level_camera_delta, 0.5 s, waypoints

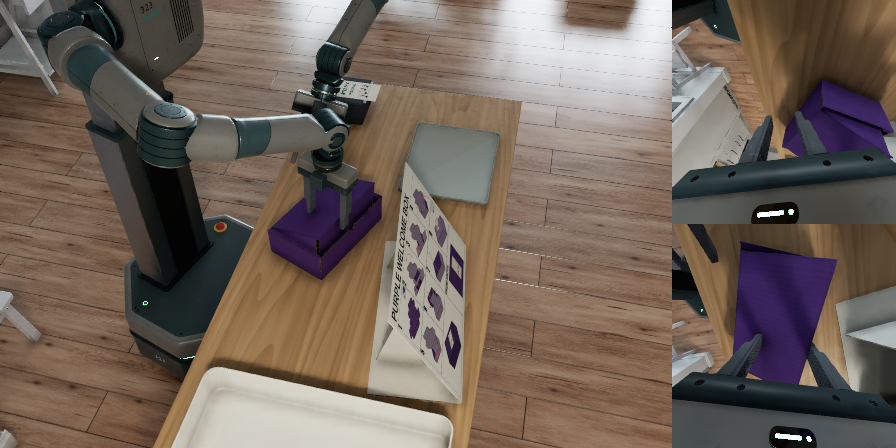R -72 1234 1173, -5 100 2, 83 5 -56, 81. L -131 1233 1357, -32 81 -49, 95 25 -20, 42. Base. Camera 1345, -3 73 68, 100 4 0

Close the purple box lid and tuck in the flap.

R500525500492499486494 L568473614505477532500 B500500500
